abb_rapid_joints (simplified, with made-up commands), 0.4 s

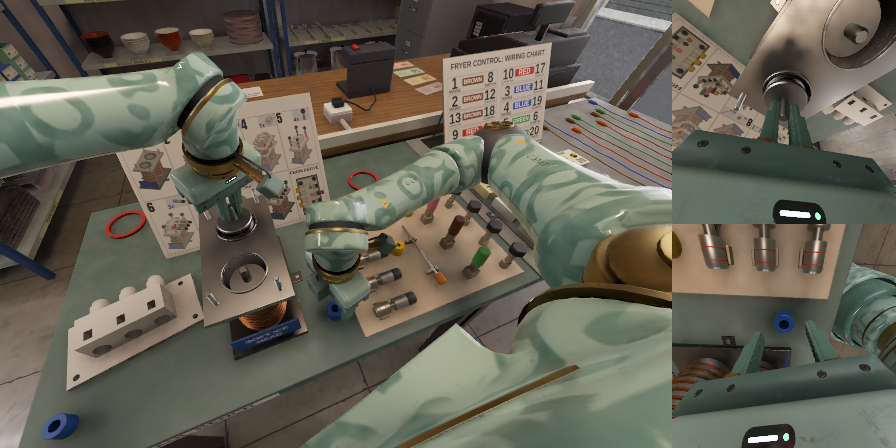R joints 79 45 -92 137 -147 109 144, 320 -152 59, 0 0 -100, -100 -6 0, 57. L joints 113 -1 -102 82 -121 100 -110, 506 -54 192, 25 9 -96, -31 95 0, 13. Torso joints 292. Base. Camera 150 -42 517, 54 -35 -76, -54 -84 0
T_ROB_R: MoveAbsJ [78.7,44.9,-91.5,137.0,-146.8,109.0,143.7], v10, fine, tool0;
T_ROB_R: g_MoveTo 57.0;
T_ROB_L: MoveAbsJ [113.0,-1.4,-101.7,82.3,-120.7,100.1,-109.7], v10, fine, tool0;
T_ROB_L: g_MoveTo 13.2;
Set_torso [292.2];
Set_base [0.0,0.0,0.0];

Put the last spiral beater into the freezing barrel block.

T_ROB_L: MoveAbsJ [109.7,-1.5,-103.4,83.1,-122.8,97.0,-106.5], v100, fine, tool0;
T_ROB_L: g_MoveTo 0.0;
Set_base [0.0,-0.1,0.0];
